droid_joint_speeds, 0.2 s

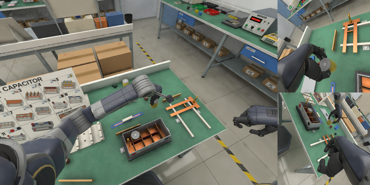R joints 94 61 -61 101 99 -105 -59, 332 -378 207, 0 0 -100, 41 91 0, 13, tips 17 27 106, 17 66 108, 6 44 74, -10 40 66, -22 40 59. L joints 13 49 -65 95 25 -82 37, 498 -38 125, 0 0 -100, -91 41 0, 37, tips 15 -19 124, 24 -72 125, 6 -71 126, -10 -41 58, -22 -41 53. Torso joints 590. Base. Head 6 50. Camera 110 6 647, 64 7 -77, 11 -99 0

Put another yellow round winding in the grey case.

[-0.01, 0.01, 0.00, -0.01, 0.00, 0.00, 0.00, 0.87, 0.000, 0.000, 0.000, 0.000, 0.000, 0.000, 0.000, 0.000, 0.000, 0.000, 0.000, 0.000, 0.000, 0.000, 0.000, 0.41, -0.08, -0.13, 0.76, 0.71, -0.11, -0.90, 0.77, 0.000, 0.000, 0.000, 0.000, 0.000, 0.000, 0.000, 0.000, 0.000, 0.000, -0.003, -0.007, -0.001, -0.004, -0.009, -0.003, 0.000, 0.000, 0.00, 0.00, 0.00]
